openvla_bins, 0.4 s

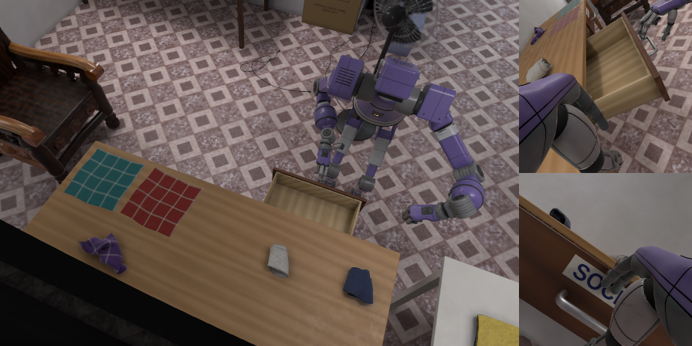R 301 28 1692, -19 93 30, -20 26 -95, 74, tips 15 3 125, 24 92 126, 6 91 125, -10 40 66. L 615 188 1404, -1 51 86, 98 16 -8, 17, tips 15 -24 124, 15 -69 125, 7 -44 74, -10 -40 66. Base. Camera 2184, 1 -52 -86

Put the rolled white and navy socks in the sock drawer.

120 119 121 129 105 90 235 128 126 128 128 130 128 128 130 128 128 128 128 123 127 125 128 128 128 46 128 128 128 128 128 128 128 128 128 128 128 128 128 128 128
